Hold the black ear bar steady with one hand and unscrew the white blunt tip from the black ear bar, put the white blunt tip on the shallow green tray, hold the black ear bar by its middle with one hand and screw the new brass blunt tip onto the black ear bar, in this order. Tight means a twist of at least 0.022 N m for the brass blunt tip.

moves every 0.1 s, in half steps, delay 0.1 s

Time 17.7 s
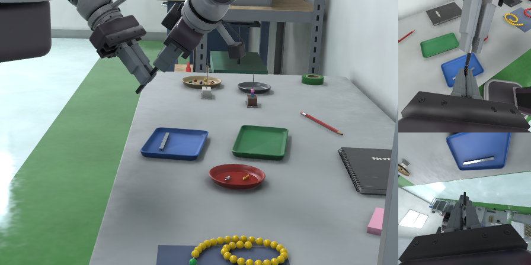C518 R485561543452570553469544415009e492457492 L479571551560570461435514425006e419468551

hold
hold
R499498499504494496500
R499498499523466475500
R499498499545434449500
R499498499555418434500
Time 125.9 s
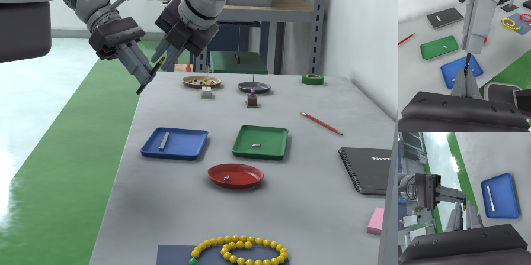C518 R484560543454572552584554499013e488456490 L479571551562566458435514425006e419470553

R499498499555410434500
R499498499557410436500
R499498499557412436500
R499498499554412436500
R499498499554412436500
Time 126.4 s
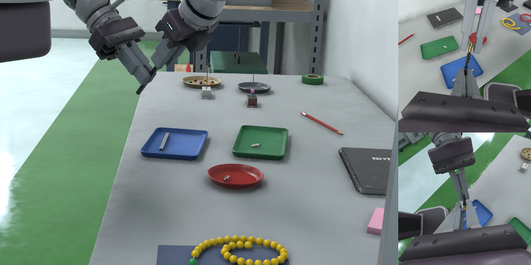C518 R484560543454572553563484576013e486458488 L479571551562566458435514425006e419470553

R499498499555412434500
R499500499555410434500
R499498499555410434500
R496498499555410434500
R497498497555412434500
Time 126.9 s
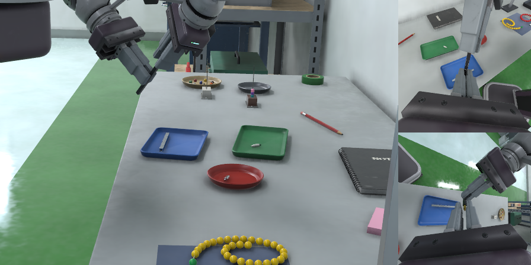C518 R484560543454572552472432568013e484460486 L479571551562566458435514425006e419470553

R499498499555412434500
R499498499554412436500
R499498499555410434500
R499498499555410434500
R499498499555412434500
